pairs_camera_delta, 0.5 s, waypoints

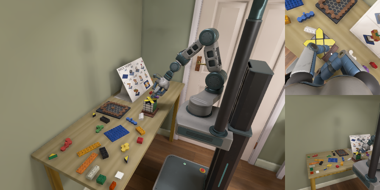R 85 4 1256, -56 77 32, 36 -12 92, 37, tips 0 -26 158, -23 0 97, 0 30 157, 14 0 131. Base. Camera 701, 4 -88 -47

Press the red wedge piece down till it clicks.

position x=-33 y=-7 z=-17 rotation rx=+2.6 ry=-0.2 rz=-2.3 grip=+19 thumb thumb_x=+0 thumb_y=-17 thumb_z=+0 index index_x=-1 index_y=+0 index_z=+1 middle middle_x=+0 middle_y=+0 middle_z=+0 ring ring_x=+3 ring_y=+0 ring_z=-3 | base forward=+0 left=+0 turn_left=-0.1
